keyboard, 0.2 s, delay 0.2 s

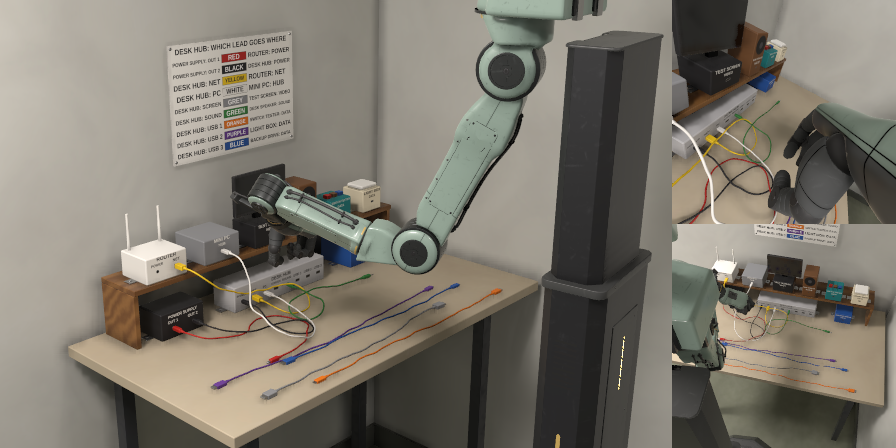R -119 784 2057, -16 97 18, 63 -4 78, 9, tips 22 36 129, 23 77 131, 8 52 89, -13 48 79. Base. Camera 1760, 0 32 95, 100 0 0

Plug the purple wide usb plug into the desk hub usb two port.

> f19
